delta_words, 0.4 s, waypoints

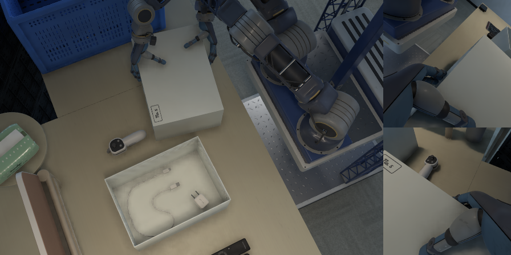R -118 1407 702, 57 75 -33, -81 44 -38, 81, tips 13 -11 103, 18 92 103, 4 94 104, -10 94 101. L 40 1413 767, -59 36 -72, -77 -52 37, 81, tips 14 11 103, 18 -91 103, 4 -93 104, -10 -92 101. Camera 1550, 1 94 33, 100 -1 0

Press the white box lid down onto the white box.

R right 3 up 23 tipaway 0 close 4t499501500i500495502m500492502r500494502 L left 3 up 23 near 2 tipaway 0 close 5t498500500i500502501m500507502r500503501
